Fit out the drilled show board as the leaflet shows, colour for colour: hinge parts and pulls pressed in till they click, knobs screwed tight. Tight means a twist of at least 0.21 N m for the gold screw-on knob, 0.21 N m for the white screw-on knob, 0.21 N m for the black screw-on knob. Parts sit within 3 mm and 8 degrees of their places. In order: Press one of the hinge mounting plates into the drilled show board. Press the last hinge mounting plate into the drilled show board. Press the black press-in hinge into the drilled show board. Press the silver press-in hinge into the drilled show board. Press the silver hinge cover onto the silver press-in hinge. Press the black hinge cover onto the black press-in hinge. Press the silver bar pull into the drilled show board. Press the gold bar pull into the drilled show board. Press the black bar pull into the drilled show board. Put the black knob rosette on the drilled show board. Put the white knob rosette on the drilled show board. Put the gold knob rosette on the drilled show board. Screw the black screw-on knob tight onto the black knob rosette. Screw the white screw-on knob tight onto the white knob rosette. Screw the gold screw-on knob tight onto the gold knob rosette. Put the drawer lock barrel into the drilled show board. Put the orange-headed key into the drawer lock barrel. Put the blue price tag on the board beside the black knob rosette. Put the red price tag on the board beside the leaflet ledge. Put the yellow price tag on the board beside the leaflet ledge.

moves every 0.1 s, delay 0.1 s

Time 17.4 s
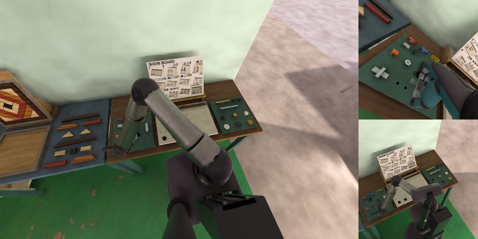C562 R427703319500600500479500598018t517523607i517569608m506543564r491541557l479540552e480579321 E488560

R569497525e537482521
R571498525m500501500r500502499l500501499e538484521
R572499526e540486520
R572499525e541487519
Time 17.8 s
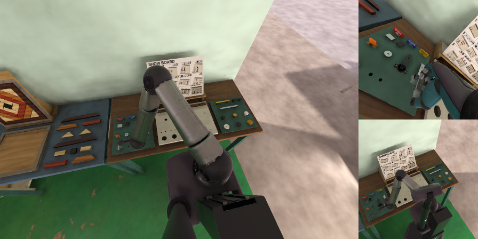C562 R448702327500600500479500598019t517523607i517569608m506545563r490542556l478542551e492573328 E488560

R572499525e544489519
R572500525e546491519
R572503525e549495519
R568509523e547503520
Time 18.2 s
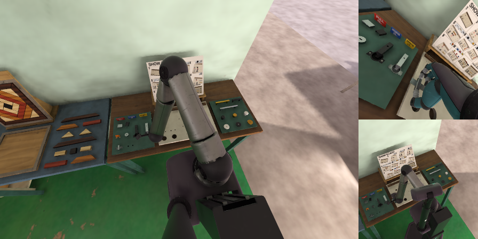C562 R470702336500600500479500598019t517523607i517569608m506545563r490543556l478542551e506570334 E488560

R561517520e542513522
R549521516e534519521
R536520512
R524515507
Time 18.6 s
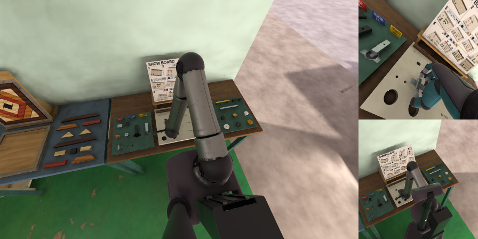C562 R488708343500600499479501598019t517523607i517569608m506545563r490543556l478542551e518575341 E488560

hold
hold
hold
hold
